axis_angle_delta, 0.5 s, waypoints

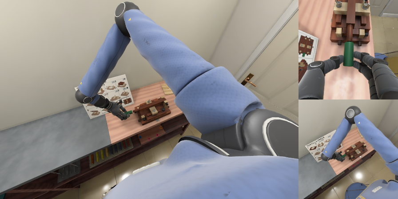R 619 -100 996, -5 -50 -87, -100 10 0, 21, tips 0 -22 176, 15 22 178, -15 21 178. Base. Head -30 49. Camera 126 -42 1701, 57 -33 -75, -50 -87 0

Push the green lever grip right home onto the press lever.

position: -0.1 -1.0 -0.1; rotation: -0.54 0.44 -0.72 0.7; gripper: 0.6; thumb: 0.0 1.3 -0.5; index: 0.0 -1.1 -0.3; middle: 0.0 -1.1 -0.3
base: 0.0 0.0 0.0
